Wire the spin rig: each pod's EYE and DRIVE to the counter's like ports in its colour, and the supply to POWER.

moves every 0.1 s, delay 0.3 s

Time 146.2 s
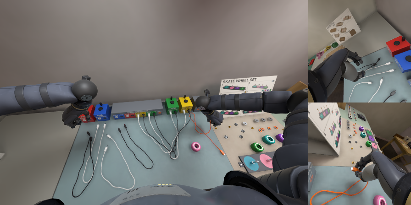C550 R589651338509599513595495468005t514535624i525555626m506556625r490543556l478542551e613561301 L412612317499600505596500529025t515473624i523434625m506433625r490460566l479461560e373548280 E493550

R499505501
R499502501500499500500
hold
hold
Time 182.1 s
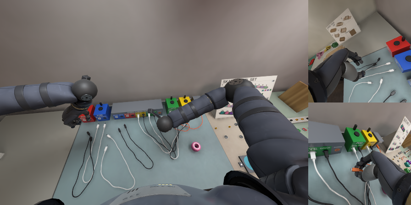C550 R520655335493599509569498572005t515534625i525554626m507555625r490543556l478542551e576570323 L412612317499600505596500529025t515473624i523434625m506433625r490460566l479461560e373548280 E493550

R494500497502523500500e477499505
R493500497502523501500e475492506
R493501497502523500500e475491505
R493501497501523500500e477491504
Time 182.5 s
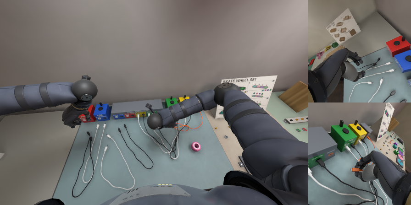C550 R517654334497599513590497543005t515534625i525554626m507555625r490543556l478542551e568576324 L412612317499600505596500529025t515473624i523434625m506433625r490460566l479461560e373548280 E493550

R493501498501523500500e482500501
R493502497502522500500e487507499
R493504496501520500500e489510498
R494504498501517500500e493512497
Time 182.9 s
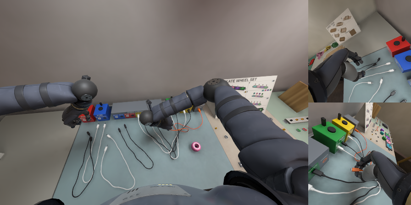C550 R514655333502599517600497509005t515534625i525554626m507555625r490543556l478542551e557572326 L412612317499600505596500529025t515473624i523434625m506433625r490460566l479461560e373548280 E493550

R495504498501513500500e494508498
R497503499501508500500e495504499
R499502500500504500500
hold
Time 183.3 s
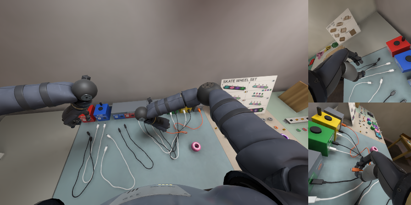C550 R512656332507598517598497480005t515534625i525554626m507555625r490543556l478542551e553576326 L412612317499600505596500529025t515473624i523434625m506433625r490460566l479461560e373548280 E493550

hold
hold
hold
R508492498500504500500
R518484497500508500500e519487503
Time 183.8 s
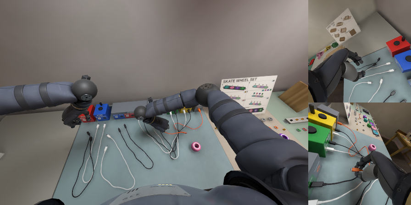C550 R511657332508598517597497474005t515534625i525554626m507555625r490543556l478542551e551577325 L412612317499600505596500529025t515473624i523434625m506433625r490460566l479461560e373547280 E493550

R527478496500512500500e523469506
R533474495499517501500e525458506
R534472495498520501500t502516495e531461502
R533472495498522501500t502517494i497491496m499493497e535474497
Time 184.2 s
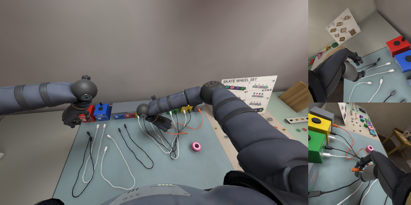C550 R515654331509598516595497468005t515534625i525554626m507555625r490543556l478542551e556575326 L412612317499600505596500529025t515473624i523434625m506433625r490460566l479461560e374548279 E493550

R533474494498523501500t502519493i497490496
R533477494499523501500t502520493m499492496
R534482493499523501500
R534487491499524501500t502517495i498491497m500493497
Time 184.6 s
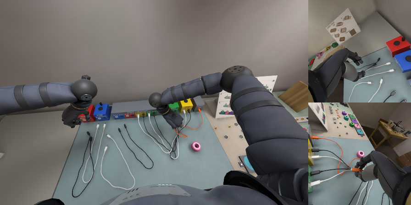C550 R531640328512599511579497439005t515534625i524555626m506555625r490543556l478542551e569559327 L412612317499600505596500529025t515473624i523434625m506433625r490460566l479461560e373548280 E493550

R534493490499524501500t502514496i498492497m500495498
R535498489499524501500
R534504488499524502500t502515495m499494497
R533508487500524502500
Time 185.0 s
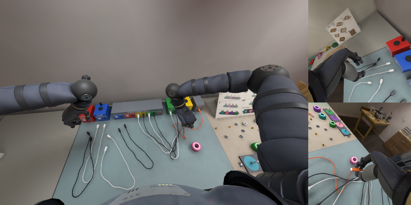C550 R544634325513599506557498418005t514535625i524555626m506555625r490543556l478542551e588555320 L412612317499600505596500529025t515473624i523434625m506433625r490460566l479461560e373548279 E493550

R532511486500524501500
R532512486500524501500
R532514486500524502500
R531515486500524502500
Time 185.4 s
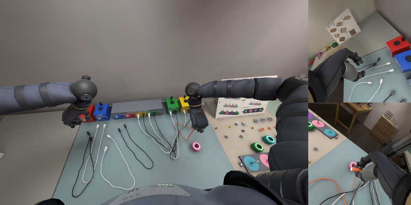C550 R561635319511599500518498402005t515535625i524555626m506555625r490543556l478542551e606556309 L412612317499600505596500529025t515473624i523434625m506433625r490460566l479461560e373548279 E493550

R531517486500524501500
R531519485501523501500
R530522485501523501500
R529524485501522501500
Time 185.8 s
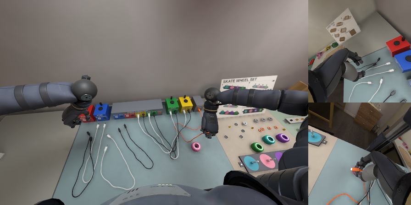C550 R575642313509600497481498402005t515535625i524555626m506555625r490543556l478542551e620558294 L412612317499600505596500529025t515473624i523434625m506433625r490460566l479461560e373548280 E493550

R527528486501521502500
R525531487501520501500
R520532489501517501500t502516495i498491497
R514531491501513501500t502517494i498490496m500493497
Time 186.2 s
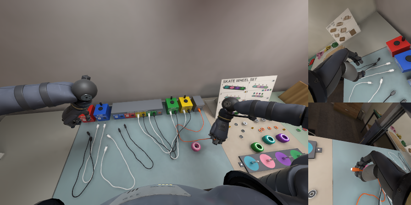C550 R588652306505600495449499414005t515535625i524555626m506555625r490543556l478542551e628560279 L412612317499600505596500529025t515473624i523434625m506433625r490460566l479461560e373548280 E493550

R507524495501509500500t502519493i498489496m500492496
R502516499501505500500t502520493
R500507500501502500500t502517495i498491497m500493497
R500502500t502514495i498492497m500494497
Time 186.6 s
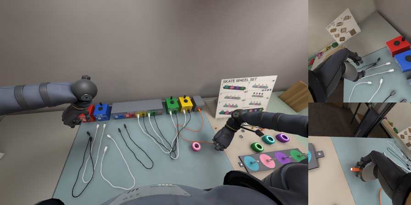C550 R596666301503600495430499429005t514535625i524555626m506555625r490543556l478542551e630563273 L412612317499600505596500529025t515473624i523434625m506433625r490460566l479461560e373548280 E493550

hold
Rt502515495
hold
Rt501510497i498497498m499498499r500499502l500499501
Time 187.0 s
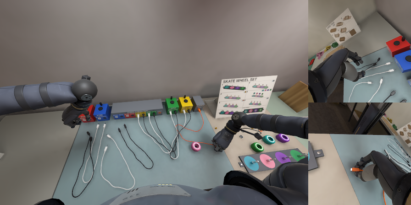C550 R596669301503600496427500431005t515534625i525555626m507555625r490543556l478542551e630564274 L412612317499600505596500529025t515473624i523434625m506433625r490460566l479461560e373548280 E493550

Rt501500499i500506500m500506500r500499504l501498505
Rt500493500i500512500m500511500r500497507l501498508
Rt500492500i500511500m500511500r500498508
Rt500492500r500499505
Rt500497500r500500502l500500502
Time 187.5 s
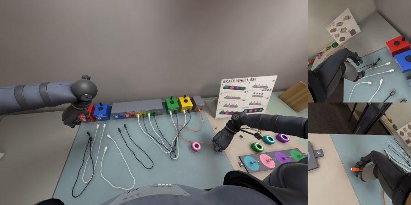C550 R596669301503600496427500431007t515535624i524557626m506557625r490542558l478541552e629564274 L412612317499600505596500529025t515473624i523434625m506433625r490460566l479461560e373548280 E493550

Ri499500500r500500501
Rr500500501
Rm500499500
R500499500
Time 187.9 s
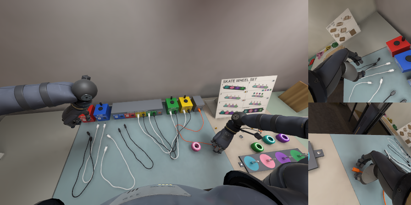C550 R596669302503600496427500431026t515526624i524567626m506567625r490540565l479539560e629564274 L412612317499600505596500529025t515473624i523434625m506433625r490460566l479461560e373548280 E493550

R500493500500498500500
R499486501500494500500
R495484503500491500500
R492485506500490500500
R491489506500492500500
R493494505500495500500
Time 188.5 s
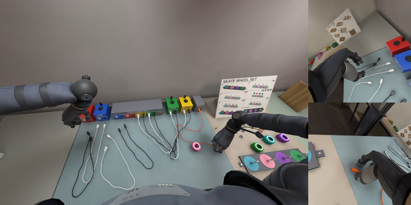C550 R596666302503600496430500428025t515526624i523567626m506567625r490540566l479539560e630563273 L412612317499600505596500529025t515473624i523434625m506433625r490460566l479461560e373548280 E493550

R496498503500497500500
R498500501
R499500500
hold
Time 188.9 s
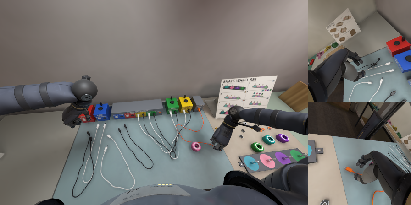C550 R593661304504600497439500421025t515526624i523567626m506566625r490540566l479539560e629562275 L412612317499600505596500529025t515473624i523434625m506433625r490460566l479461560e373548279 E493550

hold
R505504497500503500500
R509509494500505500500
R509512494
